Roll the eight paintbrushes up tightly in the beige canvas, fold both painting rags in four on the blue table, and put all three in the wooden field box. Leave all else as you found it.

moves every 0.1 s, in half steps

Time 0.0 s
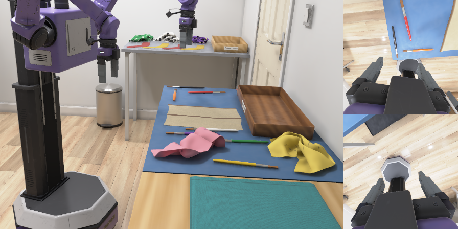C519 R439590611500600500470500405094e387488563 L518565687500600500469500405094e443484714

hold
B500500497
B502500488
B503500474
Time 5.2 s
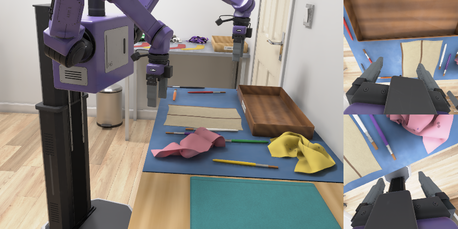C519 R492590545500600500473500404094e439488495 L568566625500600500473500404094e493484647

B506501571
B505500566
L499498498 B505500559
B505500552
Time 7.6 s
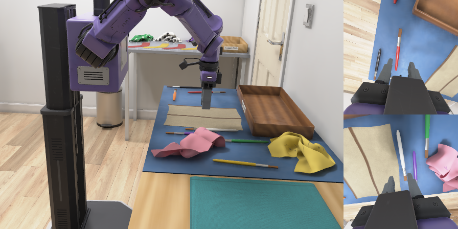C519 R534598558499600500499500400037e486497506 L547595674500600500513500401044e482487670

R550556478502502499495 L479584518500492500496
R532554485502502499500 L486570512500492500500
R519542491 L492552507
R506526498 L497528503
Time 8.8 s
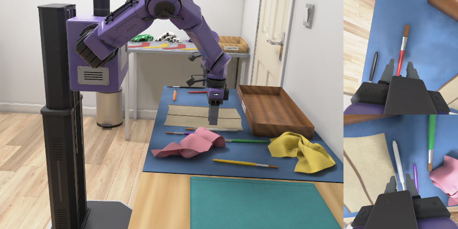C519 R540612556500600500498500400028e494505508 L545612676500600500517500401036e490493671

R503544497e519520507 L500546497
R503538497e517518507 L499540498
R500524500e511512504 L499524498502500499497
L499512498502500499497
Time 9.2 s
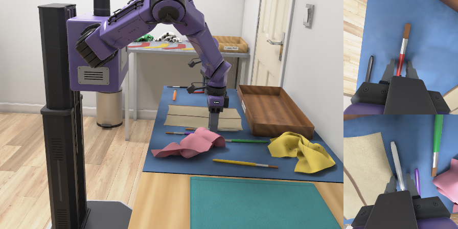C519 R540618555500600500498500400028e497508509 L545618676500600500517500402033e494497671

hold
R499500498
hold
hold
R500500500500500500497 L500500500500500500497
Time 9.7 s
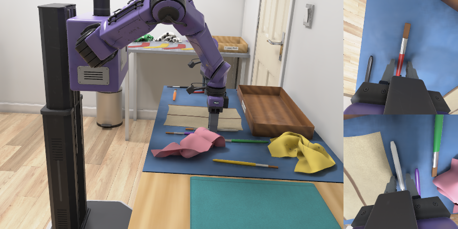C519 R540618555500600500498500400028e497508509 L545619676500600500517500401033e494497671

hold
R500500500500500500497 L500500500500500500497
hold
R500500500500500500497 L498500501500500500497
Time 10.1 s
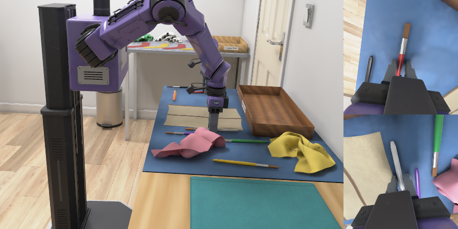C519 R540618555500600500498500400023e497508509 L545619676500600500517500401027e494497670

hold
R500500500500500500497 L500498500500500500497
hold
R500500500500500500497 L500500500500500500497
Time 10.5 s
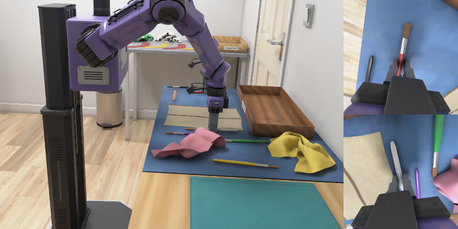C519 R540618555500600500498500400017e497508509 L545618676500600500517500402021e494497671

L500500500
R500500500500500500497 L500500500500500500497
hold
R500498500500500500497 L500500500500500500497
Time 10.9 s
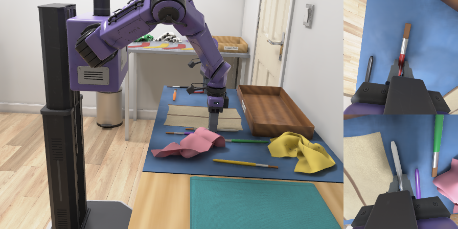C519 R540618555500600500498500400013e497508509 L545619676500600500517500402015e494497671

hold
L500500500500500500497
hold
L500500500500500500497
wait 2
R500494500
R498486501
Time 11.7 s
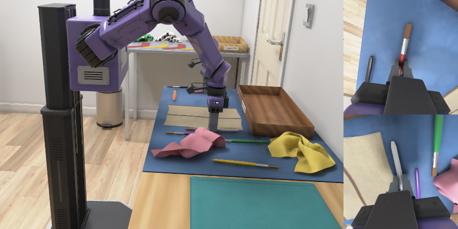C519 R540618555500600500498500400013e497508509 L545619676500600500517500401013e494497671

R497472505500498500500
R495462510500494500500
R493460514500484500500
R492464518500472500500
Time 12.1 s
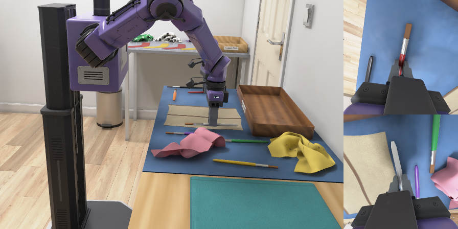C519 R539612557500600500501500400013e495505508 L545619676500600500517500402013e494497671

R490468522500464500500
R490470525500458500500e496500493
R488474529500456500500e499502496
R486476533500456500500e502504499
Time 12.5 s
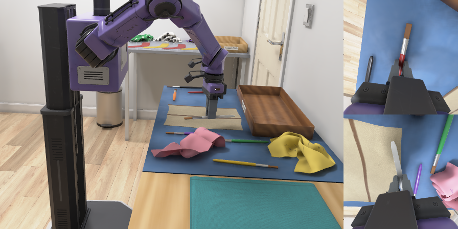C519 R538607561500600500524500403013e494504507 L545619676500600500517500401013e494497671

R483480536500456500500e504502505
R483482539500456500500e505502506
R482486540500456500500e508504509
R481488543500456500500e509504513
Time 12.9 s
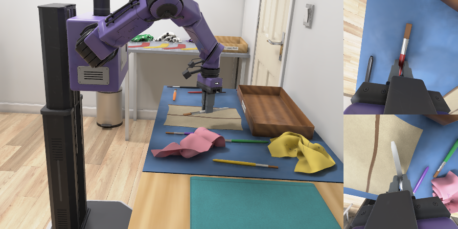C519 R535604567500600500548500412013e494505508 L545619676500600500517500401013e494497671

R480490544500456500500e510504515
R480494544500456500500e512506516
R480496544500456500500e514508517
R480500544500458500500e516510518
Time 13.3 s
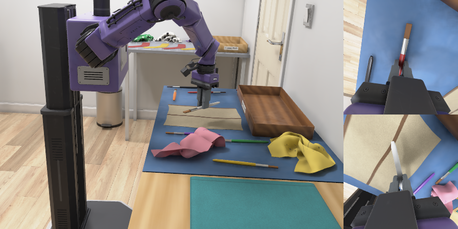C519 R532603573500600500567500426013e496506511 L545619676500600500517500401013e494497671

R481502545500458500500
R481506543500456500500
R483508541500456500500
R483512541501456502500
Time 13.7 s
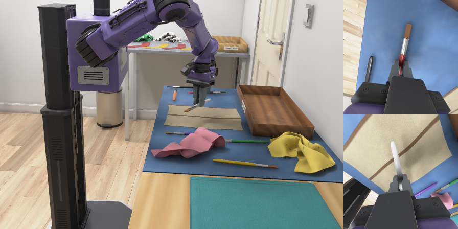C519 R528604582500600500585500448013e499507515 L545619676500600500517500401013e494497671

R483516539501456502500
R483518539500456500500e521524518
R485522534502456499500
R485524532502456499500
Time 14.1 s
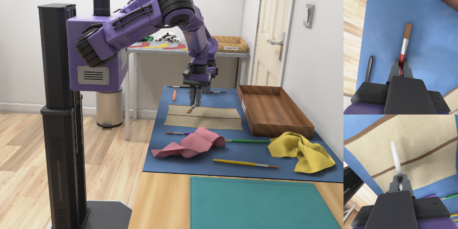C519 R526606587500600500595500468013e503511518 L545619676500600500517500401013e494497671

R488526526502458499500
R490528522500462500500
R493536519500474500500
R492542518
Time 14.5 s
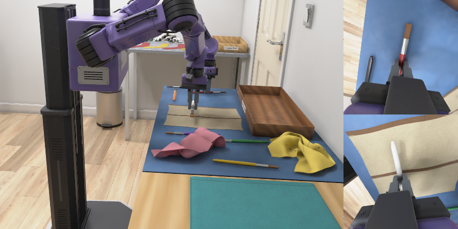C519 R524611592500600500600500493013e505515521 L545619676500600500517500401013e494497671

R494540511
R495530507
hold
hold
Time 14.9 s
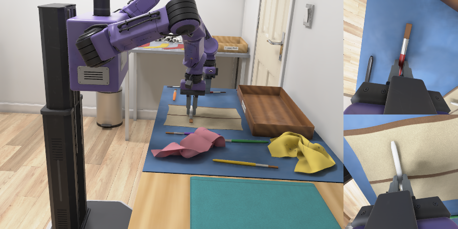C519 R523617594500600500600500495013e507518524 L545619676500600500517500401013e494497671

hold
R500500500
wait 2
R500500500500500500513
hold
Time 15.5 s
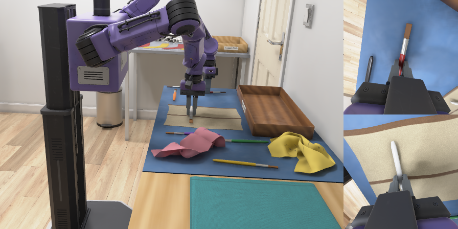C519 R523617594500600500600500495026e507518524 L545619676500600500517500402013e494497671

hold
hold
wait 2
R502494499e500504494 L500494500
R500484497 L499486498
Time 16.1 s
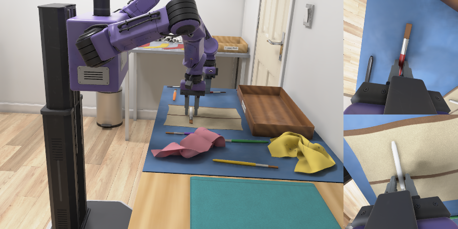C519 R523617594500600500600500495026e507518524 L545619676500600500517500401013e494497671

R499470493 L496472493
R499456487 L495464486500504500500
R499452480500508500500 L494462481500514500500
R498454473500516500500 L495466476500524500500
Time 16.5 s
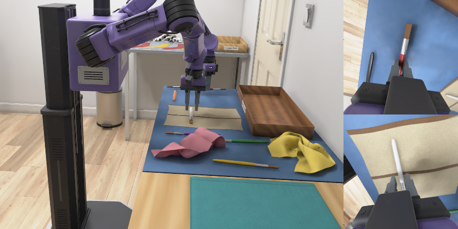C519 R523611592500600500600500494026e505515521 L545613674500600500515500401013e491494670

R498462470500528500500 L494468468500534500500
R499468469498536501500e476474473 L491468460500540500500
R500474466498542501500e476476473 L489468451500544500500
R500476463498544501500e476478473 L487470445500546500500
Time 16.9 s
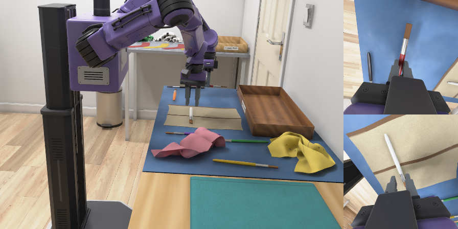C519 R523605587500600500597500476026e501510516 L543608668500600500493500400013e487490669

R499478459500546500500 L484474439498546501500
R499482459500546500503 L485476434498544501500
R497486457500544500500 L484478429498544501500
R499488456500544500500 L481482426500544500500
